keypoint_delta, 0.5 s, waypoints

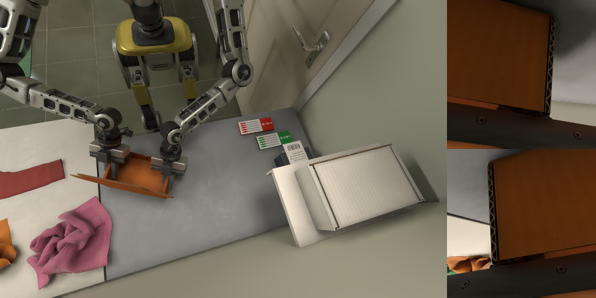R -316 731 157, -13 75 -65, 98 0 -20, 10. L -119 732 121, -11 75 -65, 98 0 -18, 10. Base. Camera 757, 10 93 34, 99 -11 0

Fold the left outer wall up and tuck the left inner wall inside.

R507452510476516526536516514 L499453511531514512473514524 B500500500
